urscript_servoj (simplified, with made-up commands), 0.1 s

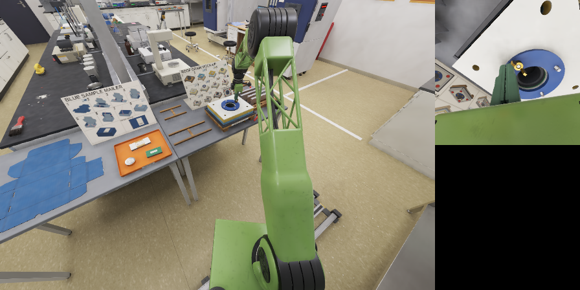R joints -9 48 78 0 54 86, 991 154 111, 0 0 -100, -97 -24 0, 0. Torso joints 586. Base. Head 5 49. Camera 19 202 704, 66 6 -75, 9 -100 0
servoj([-0.1625, 0.8431, 1.3654, 0.0039, 0.9349, 1.4930])
rq_move(255)
set_torso([0.586])
set_base([0.000, 0.000, 0.0000])
set_head([0.0909, 0.8496])

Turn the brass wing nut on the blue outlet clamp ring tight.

servoj([-0.1420, 0.8246, 1.4078, 0.0018, 0.9083, 1.4739])
rq_move(253)
set_base([0.000, 0.000, -0.0003])
